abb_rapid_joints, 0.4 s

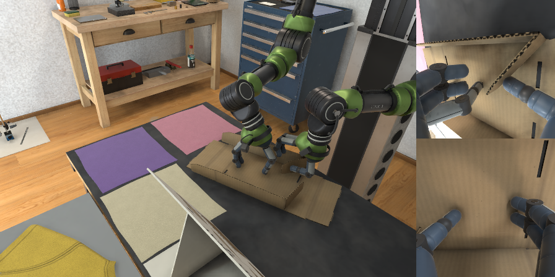R joints -22 14 73 39 -94 80, 478 10 19, 1 0 -100, 52 -85 0, 64, tips 0 -41 146, 12 40 147, -12 40 147. L joints -15 -10 105 -4 -97 -61, 400 67 45, 14 -57 -81, -20 79 -59, 40, tips 0 29 130, 12 -27 130, -12 -27 130. Torso joints 731. Base. Camera 962 540 617, -43 -70 -58, -86 51 1
T_ROB_R: MoveAbsJ [-21.5,13.9,73.1,39.2,-93.6,80.3], vmax, fine, tool0;
T_ROB_R: g_MoveTo 64.1;
T_ROB_R: Set_thumb [0.0,-41.2,145.5];
T_ROB_R: Set_index [11.5,40.0,146.7];
T_ROB_R: Set_middle [-11.5,40.0,146.5];
T_ROB_L: MoveAbsJ [-15.2,-10.3,104.8,-3.6,-96.7,-61.1], vmax, fine, tool0;
T_ROB_L: g_MoveTo 39.5;
T_ROB_L: Set_thumb [0.0,29.2,129.5];
T_ROB_L: Set_index [11.5,-27.4,130.4];
T_ROB_L: Set_middle [-11.5,-27.4,130.4];
Set_torso [731.2];
Set_base [0.0,0.0,0.0];

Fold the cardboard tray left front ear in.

T_ROB_R: MoveAbsJ [-21.3,14.1,70.4,39.8,-92.2,79.0], vmax, fine, tool0;
T_ROB_R: g_MoveTo 68.3;
T_ROB_R: Set_thumb [0.0,-44.0,145.6];
T_ROB_R: Set_index [11.5,41.1,146.7];
T_ROB_R: Set_middle [-11.5,41.1,147.6];
T_ROB_L: MoveAbsJ [-15.9,-8.5,103.2,-4.0,-96.0,-73.7], vmax, fine, tool0;
T_ROB_L: g_MoveTo 39.9;
T_ROB_L: Set_thumb [0.0,29.4,129.9];
T_ROB_L: Set_index [11.5,-27.7,130.5];
T_ROB_L: Set_middle [-11.5,-27.7,130.5];
Set_torso [730.1];
